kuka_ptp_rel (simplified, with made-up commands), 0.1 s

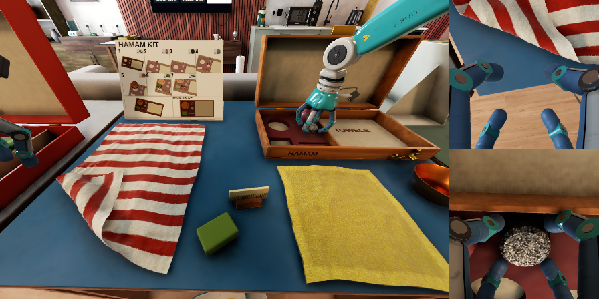R joints 78 56 -116 70 -68 47 79, 511 -412 40, 0 0 -100, -53 85 0, 53, tips 0 -33 124, 33 0 123, 0 33 123, -33 0 123. L joints 78 68 -88 126 -97 71 3, 359 251 171, 0 0 -100, 31 -95 0, 55, tips 0 34 123, 34 0 123, 0 -34 123, -34 0 123. Torso joints 484. Base. Head -14 42. Camera 158 -20 324, 72 -18 -67, -24 -97 0

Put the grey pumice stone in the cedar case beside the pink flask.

R: PTP_REL {A1 1.09, A2 0.81, A3 -0.09, A4 1.18, A5 -0.14, A6 0.63, A7 0.47}
R: GRIP(53.1)
R: SET_index({index_x 1.5, index_y 0.0, index_z 0.2})
L: PTP_REL {A1 -0.02, A2 0.04, A3 0.00, A4 -0.01, A5 0.00, A6 -0.03, A7 -0.05}
L: GRIP(55.5)
